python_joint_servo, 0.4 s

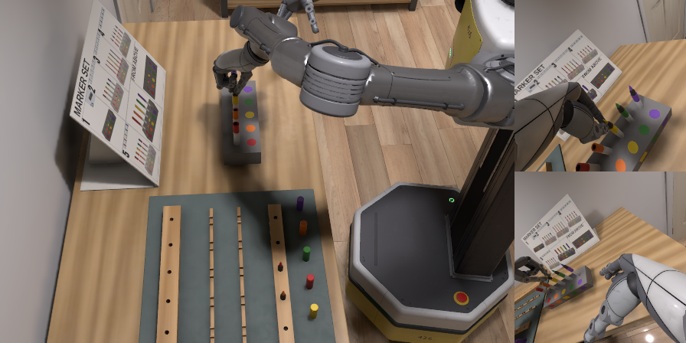R joints 30 81 -40 118 -87 28 -103, 526 -187 139, -2 90 -43, 91 -16 -38, 104, tips 9 -10 133, 25 112 135, 6 113 135, -11 113 131. L joints 105 50 -101 97 -107 51 -111, 653 66 144, 0 0 -100, -98 19 0, 0, tips 17 -43 133, 18 -58 134, 7 -46 75, -11 -44 66. Torso joints 660. Base. Camera 460 1104 1145, 8 -62 -78, -99 -13 0
right.servo_j([0.524, 1.413, -0.691, 2.052, -1.514, 0.496, -1.804])
right.gripper.move(0.104)
right.move_thumb(0.009, -0.010, 0.133)
right.move_index(0.025, 0.112, 0.135)
right.move_middle(0.006, 0.113, 0.135)
right.move_ring(-0.011, 0.113, 0.131)
left.servo_j([1.834, 0.871, -1.760, 1.701, -1.863, 0.889, -1.932])
left.gripper.move(0.000)
left.move_thumb(0.017, -0.043, 0.133)
left.move_index(0.018, -0.058, 0.134)
left.move_middle(0.007, -0.046, 0.075)
left.move_ring(-0.011, -0.044, 0.066)
torso.move(0.660)
base.move(0.000, 0.000, 0.000)

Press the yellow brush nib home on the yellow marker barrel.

right.servo_j([0.523, 1.413, -0.692, 2.051, -1.514, 0.495, -1.806])
right.move_middle(0.007, 0.113, 0.135)
left.servo_j([1.831, 0.867, -1.761, 1.700, -1.867, 0.888, -1.928])
left.move_thumb(0.017, -0.045, 0.133)
left.move_index(0.018, -0.057, 0.134)
left.move_middle(0.008, -0.047, 0.072)
left.move_ring(-0.011, -0.046, 0.061)
